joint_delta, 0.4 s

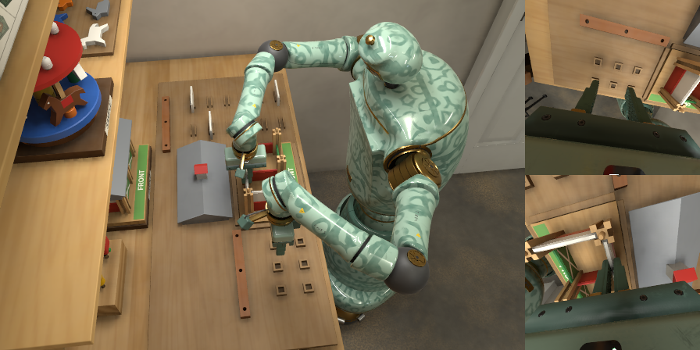R joints 114 -4 -97 71 -108 105 -49, 499 79 123, 0 0 -100, 100 0 0, 7. L joints 136 66 -107 111 151 -123 87, 442 338 205, 1 0 -100, -1 -100 0, 46. Torso joints 259. Base. Camera 540 874 1193, -7 -60 -80, -99 11 0

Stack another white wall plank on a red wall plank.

R499499500500500500501523
